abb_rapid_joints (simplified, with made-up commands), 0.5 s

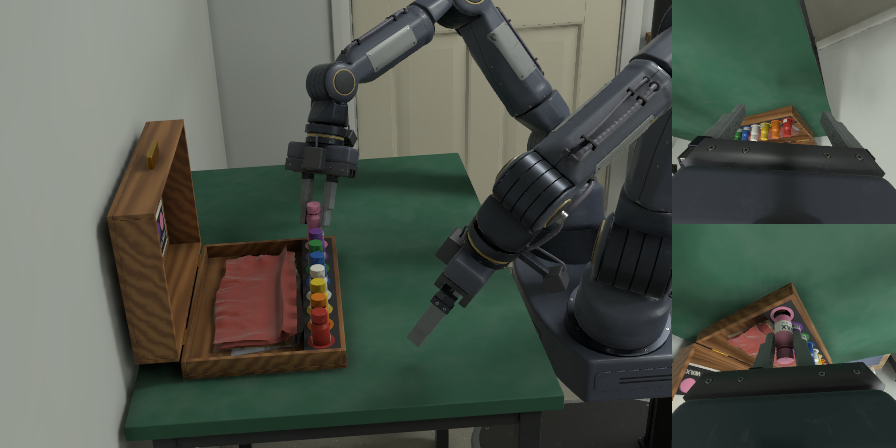R joints -6 33 22 86 -14 50 -37, 527 1 80, 19 44 -88, -91 41 0, 25. L joints 64 -12 29 112 22 57 -80, 374 349 110, 45 -27 -85, 52 85 0, 110. Torso joints 317. Base. Camera 508 1302 734, -1 -89 -46, -100 4 -6
T_ROB_R: MoveAbsJ [-6.2,33.2,21.8,86.4,-13.6,50.1,-36.9], v10, fine, tool0;
T_ROB_R: g_MoveTo 24.9;
T_ROB_L: MoveAbsJ [64.2,-12.2,28.6,111.7,22.3,56.9,-79.7], v10, fine, tool0;
T_ROB_L: g_MoveTo 109.7;
Set_torso [317.1];
Set_base [0.0,0.0,0.0];

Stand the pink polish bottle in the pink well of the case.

T_ROB_R: MoveAbsJ [-6.0,33.5,21.7,86.7,-13.7,49.5,-37.1], v10, fine, tool0;
T_ROB_R: g_MoveTo 21.3;
